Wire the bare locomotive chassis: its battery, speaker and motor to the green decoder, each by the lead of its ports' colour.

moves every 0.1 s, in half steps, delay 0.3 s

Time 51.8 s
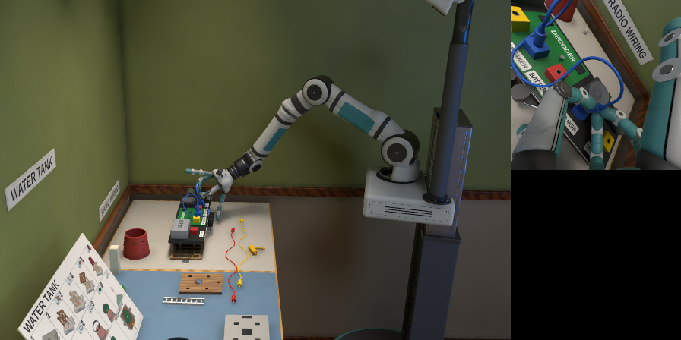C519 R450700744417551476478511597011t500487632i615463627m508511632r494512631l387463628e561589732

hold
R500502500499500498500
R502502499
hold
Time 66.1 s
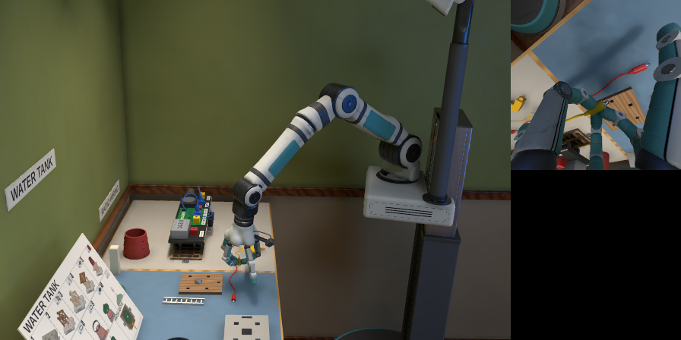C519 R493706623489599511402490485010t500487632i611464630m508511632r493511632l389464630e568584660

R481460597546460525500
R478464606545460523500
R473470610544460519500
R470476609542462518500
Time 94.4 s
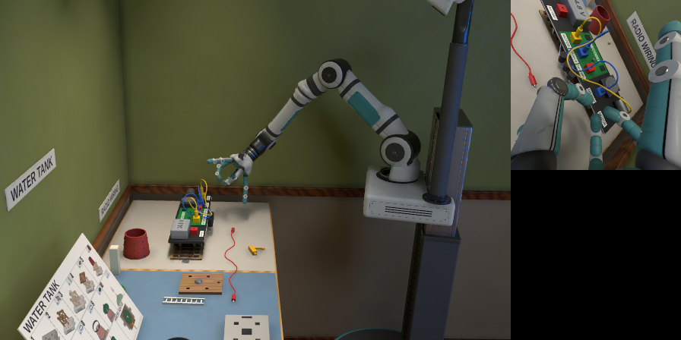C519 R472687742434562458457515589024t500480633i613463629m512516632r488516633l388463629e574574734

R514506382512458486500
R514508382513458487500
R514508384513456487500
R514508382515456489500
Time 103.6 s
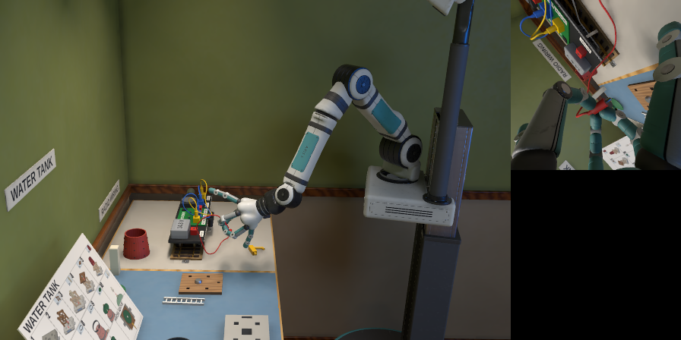C519 R477688652416551521480508402010t500487632i612464629m508510632r493510632l388464630e577570667

R422526526
R435522526
R451516535500504500500
R473510547500508500500
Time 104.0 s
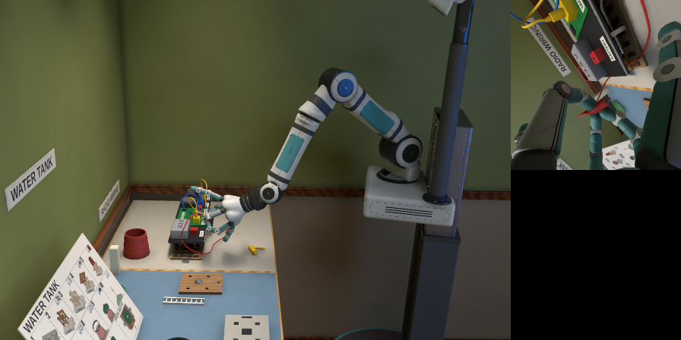C519 R461692663412547510495512401010t500487632i612464629m508510632r493510632l388464630e567576676

R489504550500510500500
R499500542501510502500
R502500531
R501500516500504500500
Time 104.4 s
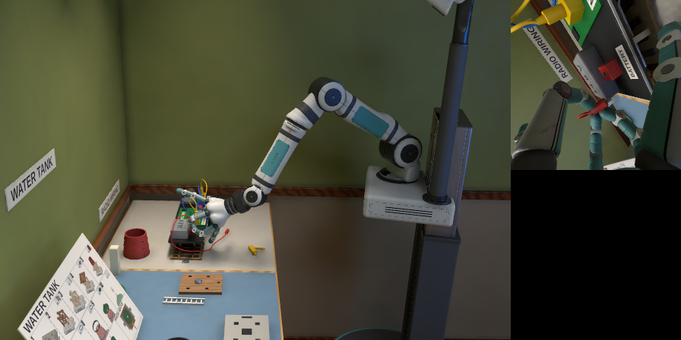C519 R450696669413547511494512401010t500487632i612464629m508510632r493510632l388464630e561583679

hold
hold
hold
R501502502
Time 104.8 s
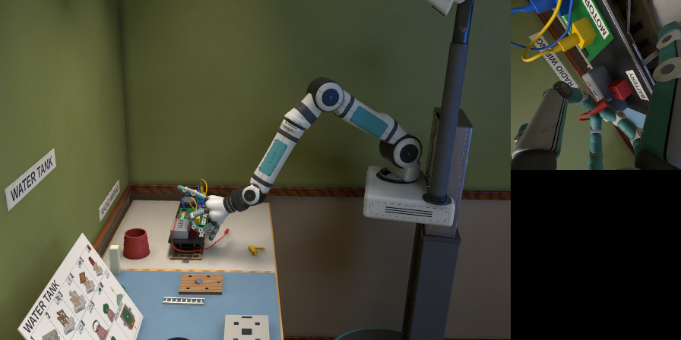C519 R449697677413547517488512402010t500487632i612464629m508510632r493510632l388464630e560583681

R496506501
R492508501
R492506501
R498506501
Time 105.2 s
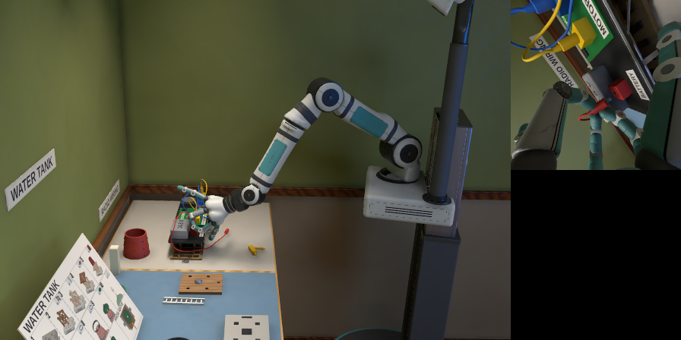C519 R449697677413547517488512402010t500487632i612464629m508510632r493510632l388464630e560584681

R503506501
R503506501
R501506502
R501504502
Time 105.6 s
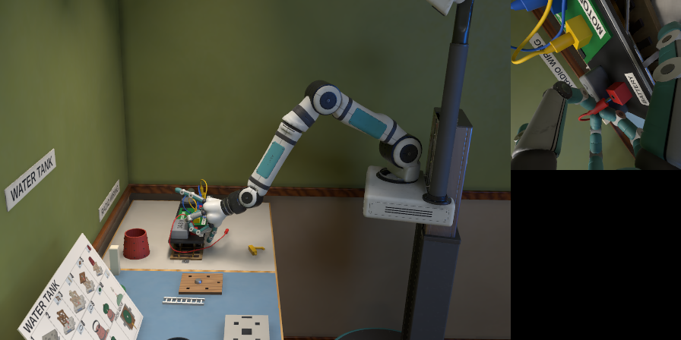C519 R447699677413547517487512402010t500487632i612464629m508510632r493510632l388464630e558586681

hold
R503502501498500501500m499497499
R504500501
R509500501
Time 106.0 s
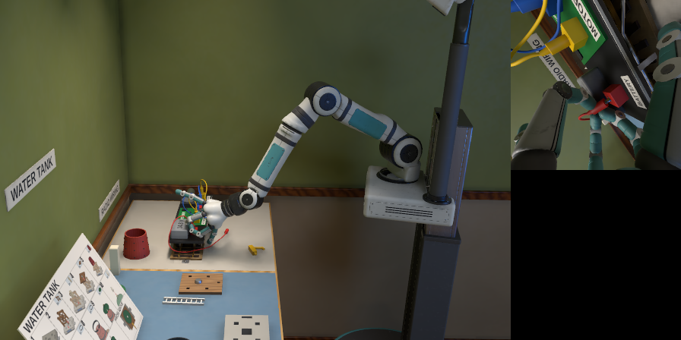C519 R447700677413547517488513402009t500487632i612464629m507510631r493510632l388464630e558587681

R511498503499500498500
R514498504499500496500
R516498505499500496500
R518500503499500496500
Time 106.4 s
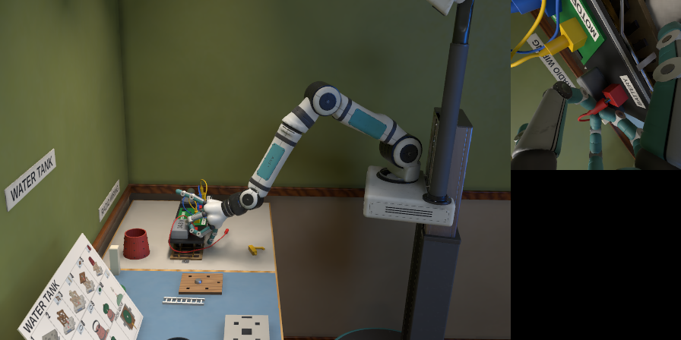C519 R447700677413547516488512401010t500487632i612464629m508510632r492510632l388464630e558586681

R518500503498500494500
R516500503
R515500506501502496500
Rm500494496
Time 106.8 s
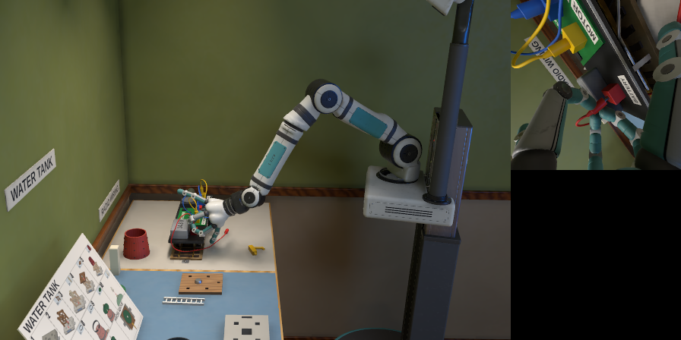C519 R449700677414549516488511401010t500487632i612464629m507511633r492510632l388464630e559584681

R503500503
R499502504
R499502504
hold
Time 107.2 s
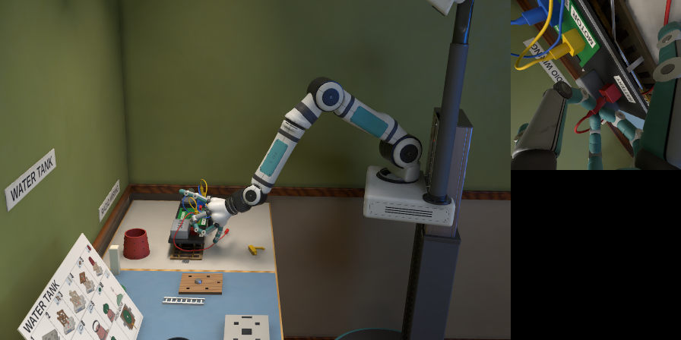C519 R452700677416551516488511401011t500487632i612464629m506512633r491510632l388464630e560583681

hold
hold
Ri500500501m498494497r504496497l501500501
Rt500512490i498501502m494489491r508491491l503501503
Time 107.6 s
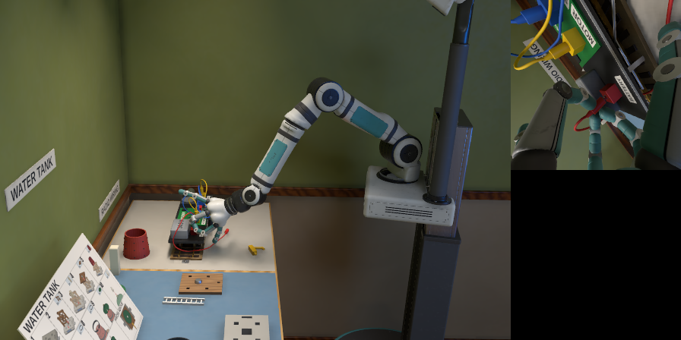C519 R451700677416551516488511401011t500487632i612464629m507512632r491510632l388464630e560583681

R503502503t500519483i495502504m490483484r512486484l505501504
Rt500520481i494502505m489482482r513484483l506502505
Ri494502505l506502505
R503504501i494502505m493481483r512485485l506502505
R503506501t500520481i494502505m494481484l506502504
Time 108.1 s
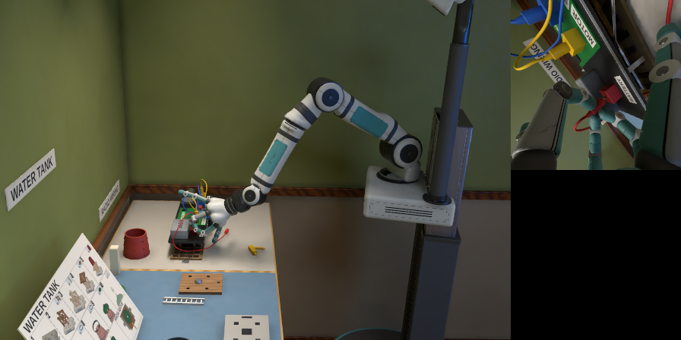C519 R451700677416551516488511401010t500487631i611464630m506512632r492510631l390464631e560583681

R503510501502500499500i494502504l506502504
R503514501i494502504r512486486l506502504
R504518501502500499500i493502504l507502504
R504518501502500499500i493502504m495481484l507502504
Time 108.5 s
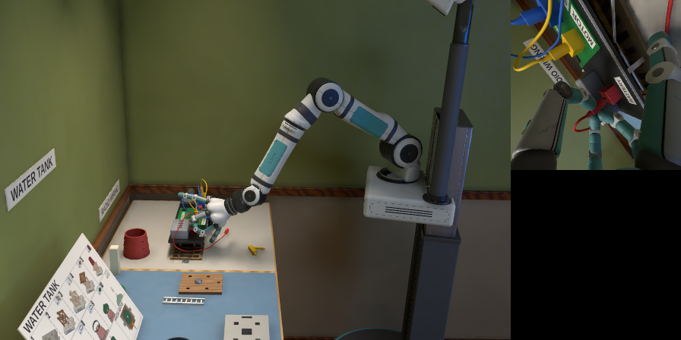C519 R451700677416551517488511401009t500488631i603467637m503512631r492509630l397467637e559584681

R504514501i493502504l507502504
R504514501i494502503m496481484l505502503
hold
hold
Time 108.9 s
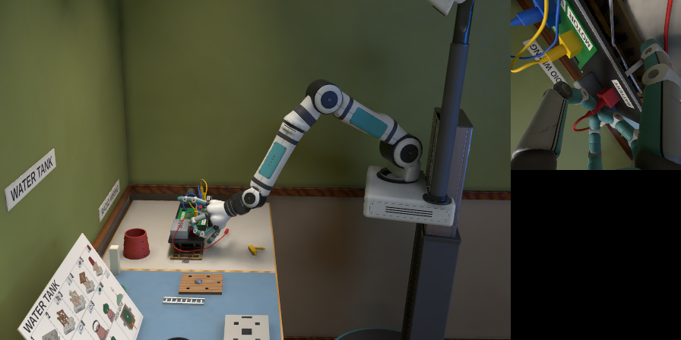C519 R451702677415551517488513402009t500487632i596469641m503512631r491509630l405469642e559585681

hold
R504506501
R503500501
R503498501t499521480i499500501m497480484r512486487l501500501
R503496501
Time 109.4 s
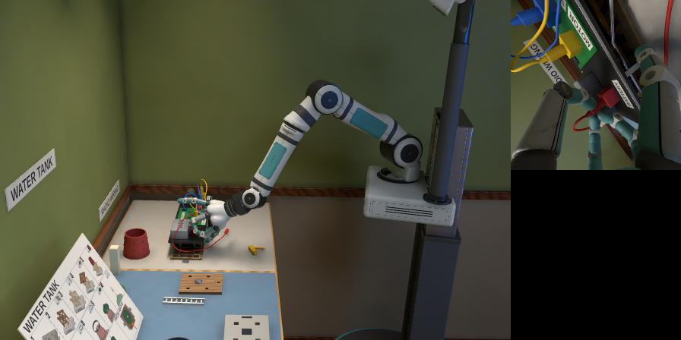C519 R451702677415550518488513402009t500487632i590471644m503512631r491508630l410471645e558585680

hold
hold
Rt500516485m495485487r509489490
Rt500506495m499494496r503496497
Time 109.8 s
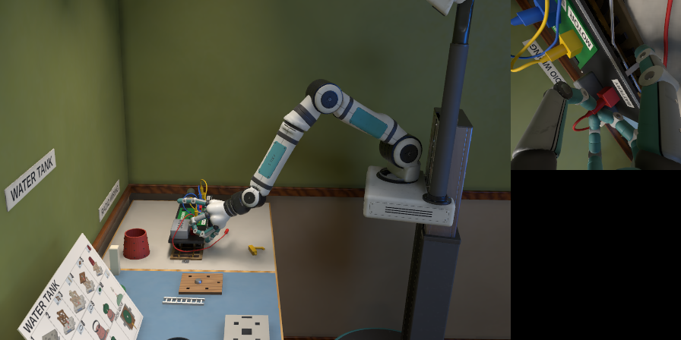C519 R451701677416551517488513402008t500487632i590471645m503512632r492508631l410471645e559585681

Rt500499500m500501500r500499500
Rr500501500
Rt500499500m501501500
Rt500499499r500501499
Rt500497499m502502499r499502499
Rt500494500i508497496m504504500r497505500l492497495
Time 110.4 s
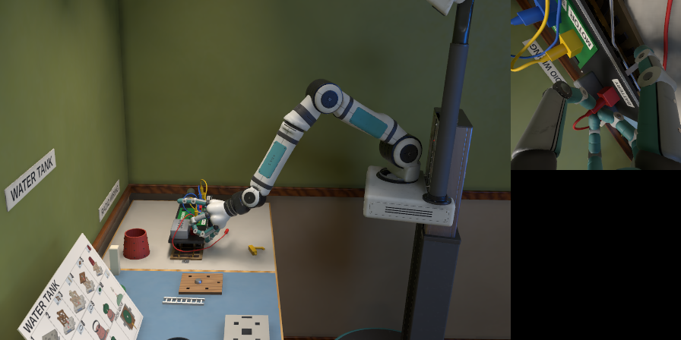C519 R451701677416551517488513402011t500486632i589471645m504512632r490509632l411471646e559585681

Ri513496492m505504500r497507500l485495490
Rt500497501i518494489m505502501r498505502l484495489
Ri515495489r500502501l487496491
Ri511496491m503500500l491497493
Ri507498494l494498495
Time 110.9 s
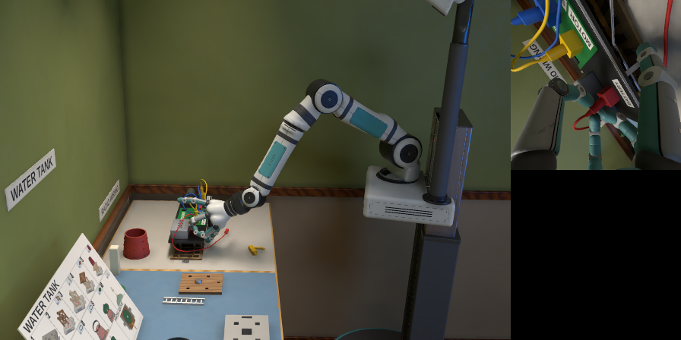C519 R451701677416551517488513402021t500480632i595469642m507516632r488514631l405469642e559585681

R503496501m501500500l495498496
R507492502l496499497
R513488500
R518482498
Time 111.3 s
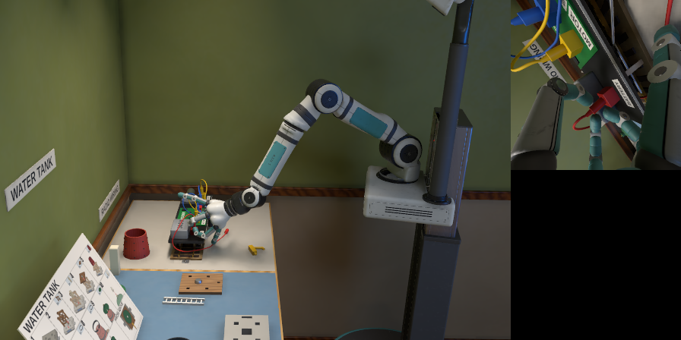C519 R451701677416551517488513402024t500479633i610464631m511516632r488516632l391464632e559585681

R530468494
R544458492
R552452491
R552456491
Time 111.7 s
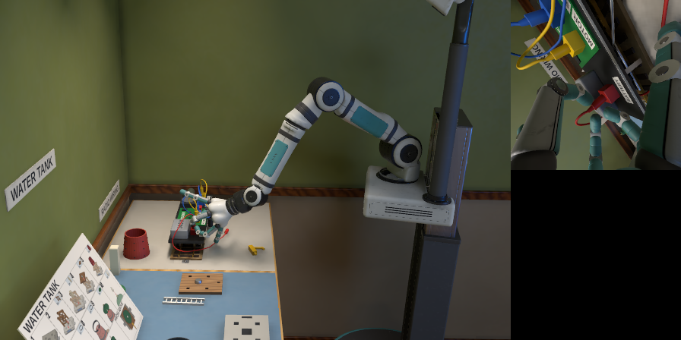C519 R453699677416551517488513402024t500480633i612464630m512516632r488516632l387463629e560582681

R540468493
R525480498
R511492501
R504496501
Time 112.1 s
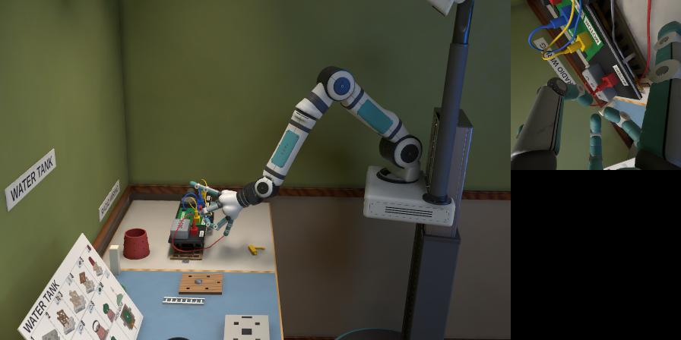C519 R462690675416551517488513402024t500480633i612464630m512516632r488516632l387463629e569573680

hold
hold
R511490501500502500500
R521484499496508499500
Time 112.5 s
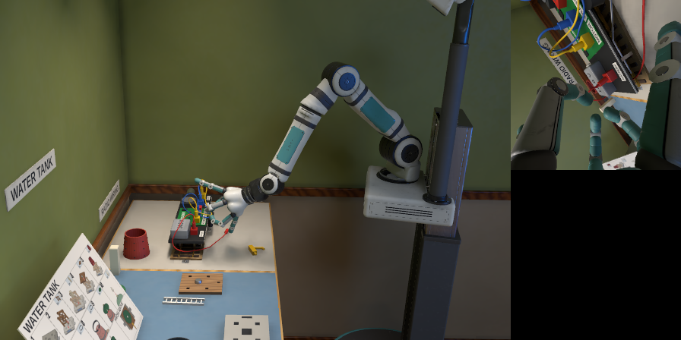C519 R465688674416551517488513402024t500480633i612464630m512516632r488516632l387463629e571570680

R532478506492520501500
R538478521487532500500
R538492553485546499500
R530506579482556497500
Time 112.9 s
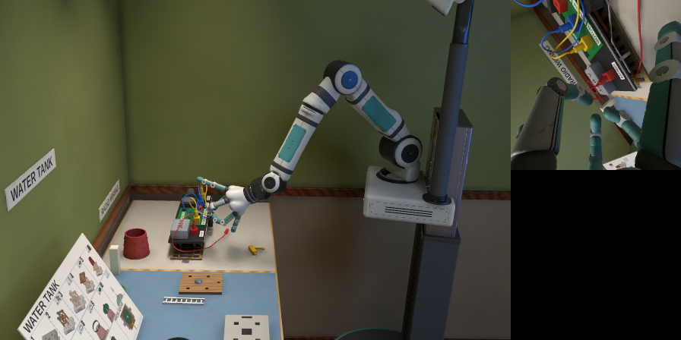C519 R468686674417552520484511402024t500480633i612464630m512516632r488516632l387463629e573569680

R524518593480562496500
R521518596480564496500
R523518596480564496500
R522516592479564499500
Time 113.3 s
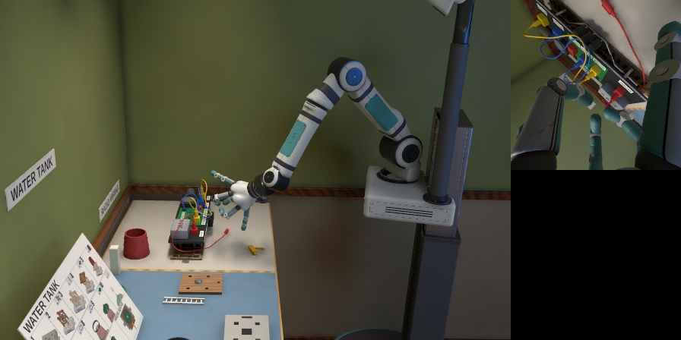C519 R475686687428556541451501413024t500480633i612464630m512516632r488516632l387463629e576566680

R520516588479564499500
R520514586477564499500
R519514584475562502500
R519514584475562502500
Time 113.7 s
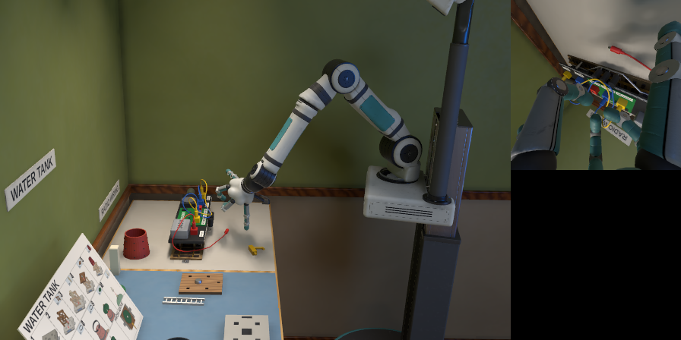C519 R480690705450564558420491440024t500480633i612464630m512516632r488516632l387463629e572569684

R519514582473562502500
R517516578472560503500
R514520573472560503500
R507526565470558504500
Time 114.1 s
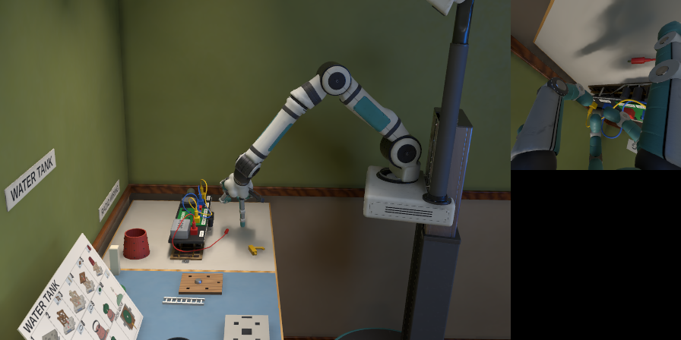C519 R485694725481577562402484491024t500480633i612464630m512516632r488516632l387463629e567572692

R497542547468556504500
R487556532468550506500
R484562516472538505500
R487560506480524502500
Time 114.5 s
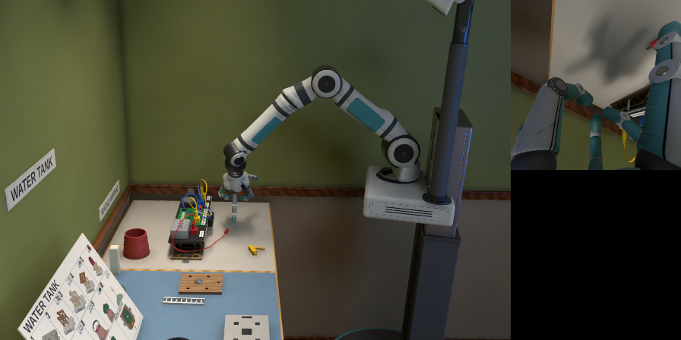C519 R487700739503589546408484537024t500480633i612464630m512516632r488516632l387463629e563577703

R494550502490512501500
R503538501
R515522499
R527508498
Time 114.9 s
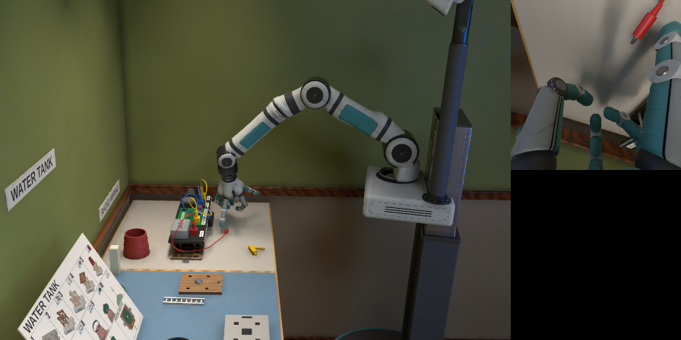C519 R484712742511595529420491560024t500480633i612464630m512516632r488516632l387463629e556588711

R533500498
R533498498
R527498498
R520498498
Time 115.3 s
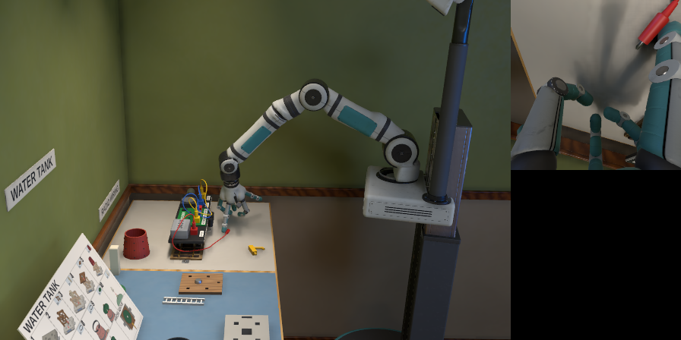C519 R487718741511595528422491561024t500480633i612464630m512516632r488516632l387463629e555590712

R513498500
hold
hold
hold
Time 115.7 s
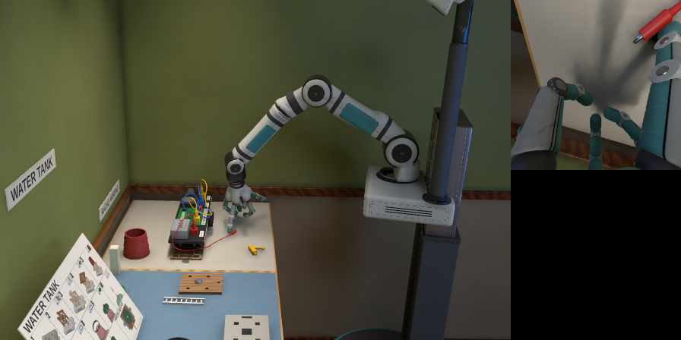C519 R492718741511595528422491561024t500480633i612464630m512516632r488516632l387463629e557586711

hold
R501488502497500503500
R500478500493496504500
R499464492487490504500
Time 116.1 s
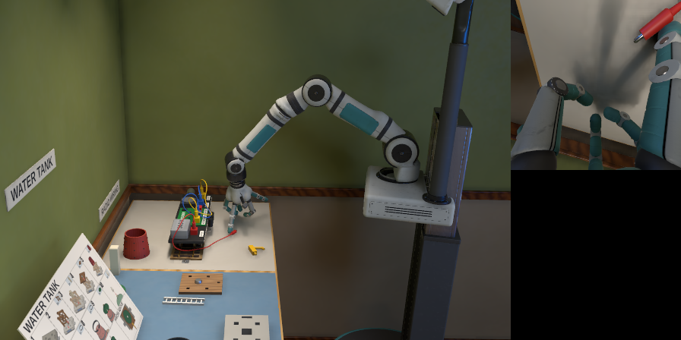C519 R492718741511595528421491561024t500480633i612464630m512516632r488516632l387463629e557586711

R496460476481484506500
R495474447477476506500
R495492420473470502500
R496502417475470502500
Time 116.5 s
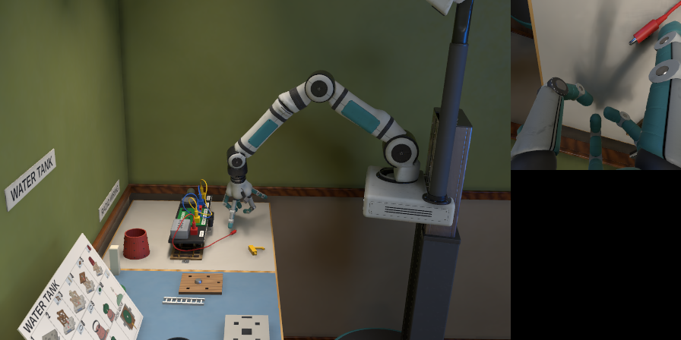C519 R492714740508597523420492559024t500480633i612464630m512516632r488516632l387463629e559582712

R494502430480474504500
R498502454487482504500
R501500472492490502500
R500500487496496501500
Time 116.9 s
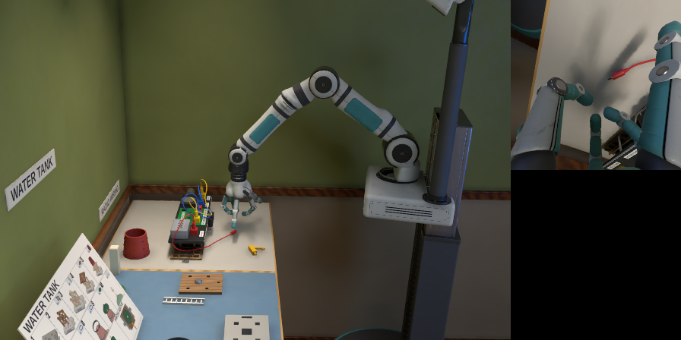C519 R490711725502600507410499543024t500480633i612464630m512516632r488516632l387463629e562578709

R501498497
hold
hold
R497506497
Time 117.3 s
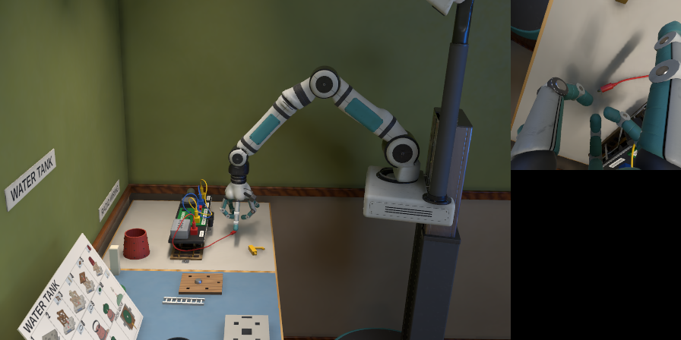C519 R489712717500600501406500534024t500480633i612464630m512516632r488516632l387463629e562578708

R490518489
R481534481497502499500
R478546478497504499500
R484548482
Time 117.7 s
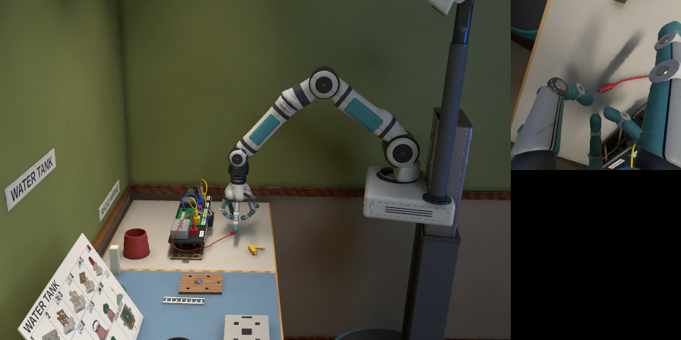C519 R489713717500600501406500534024t500480633i612464630m512516632r488516632l387463629e562578708

R492542490
R499532498
R503524501
hold
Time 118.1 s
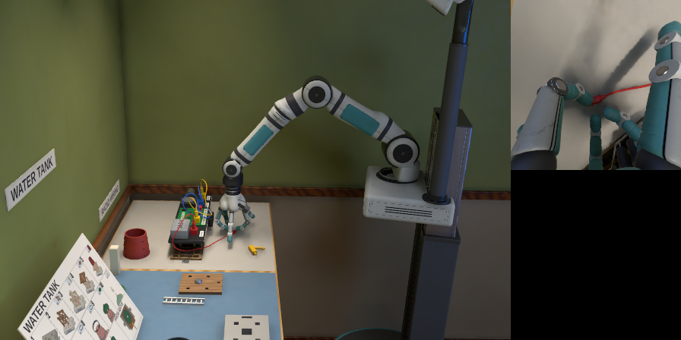C519 R484722712501600500407501536024t500480633i612464630m512516632r488516632l387463629e556586706

R501502502
hold
R503500501
Rt500502500m499499500r501499500
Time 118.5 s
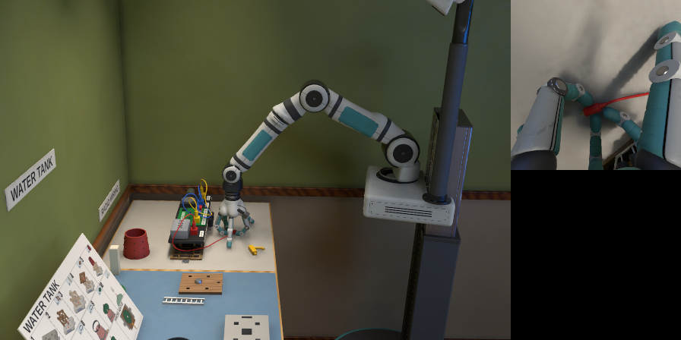C519 R484727712501600500407501536024t500480632i612464630m512516632r488516632l387463629e554590706

R503502501t500505500m497496500r503497500
hold
Rt500504501r503497501
Rt500504501m498497501r502497501
Rt500504501m498497501r502497501
Rt500501499m499499499r500499499
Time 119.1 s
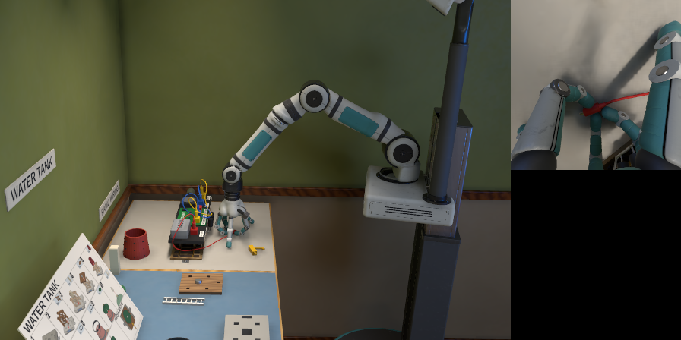C519 R484727712500600500407501536017t500484632i612464630m510513632r490513632l387463629e554590706

Rt500503496i496501503m498497496r502497496l502501502
Rt500506493i494502505m496494494r504495494l506502505
R507490502t500507494i494502505l507502506
R509474501t500505497i494502505m497495497r503496498l506502505
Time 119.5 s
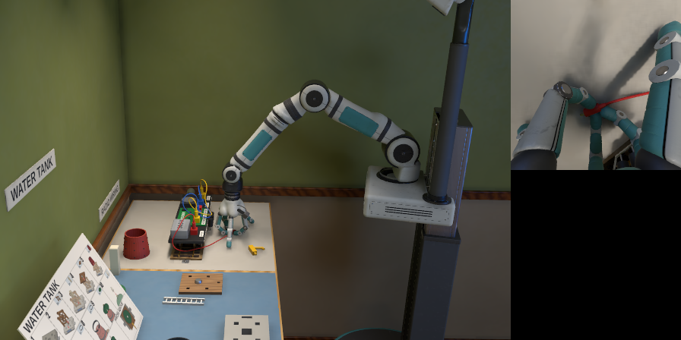C519 R484726712500600500407500536012t500486633i612464630m508512633r492511633l387463629e554590706

R511454503t500504498i494502505m498496498r502497499l506502505
R513442502i494502505r502498499l506502505
R511448503i494502504l506502505
R509464501i494502504l506502504
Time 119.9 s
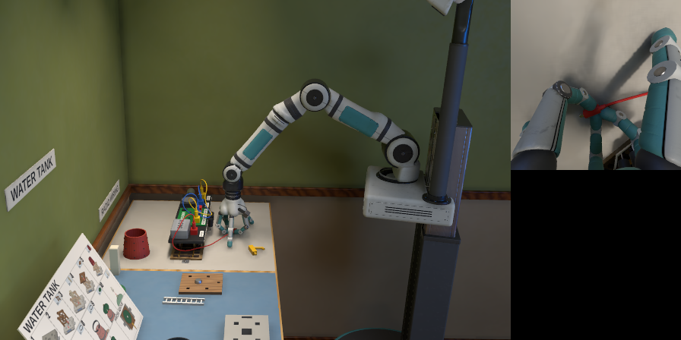C519 R485725712501600500407501536010t500487631i606465634m508511631r493510631l393465634e555588706

R504482501i493502504l502501502
Ri493502504
Ri494502503l502501501
Ri495502503l502500501
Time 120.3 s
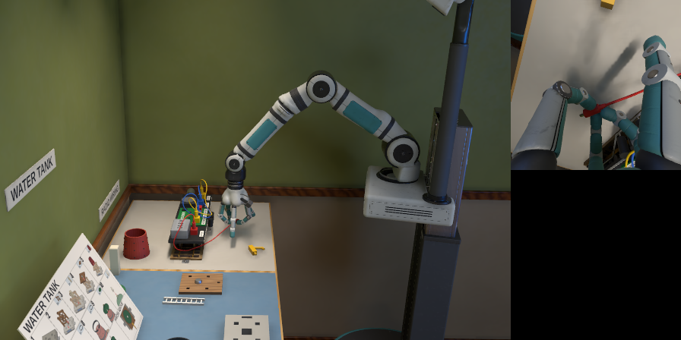C519 R487715712500600500407500536011t500487631i599468640m508511632r493511631l400467640e559581706

Ri504499497l497499498
Ri506498496l497499498
Rl497499498
Ri507498495l497499498
